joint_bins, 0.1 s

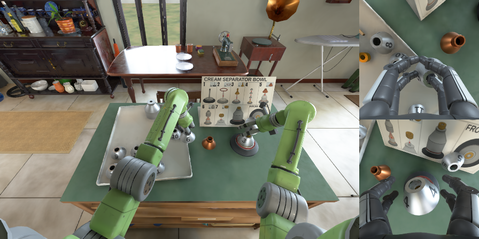R joints 28 -4 75 47 65 -121 91, 592 -357 137, 46 21 -86, 35 -94 -4, 97, tips 18 -57 147, 18 56 147, -18 56 147, -18 -57 146. L joints -21 15 72 19 41 -110 107, 618 -35 104, 22 -18 -96, -65 -76 0, 0, tips 18 6 146, 18 -7 146, -18 -9 145, -18 9 145. Torso joints 726. Base. Camera 115 -2 694, 70 0 -72, 0 -100 0

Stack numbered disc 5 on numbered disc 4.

125 138 127 119 129 118 125 198 128 128 128 128 128 128 128 128 128 128 128 128 128 128 128 128 128 128 128 0 128 128 128 128 128 128 128 128 128 128 128 128 128 128 128 128
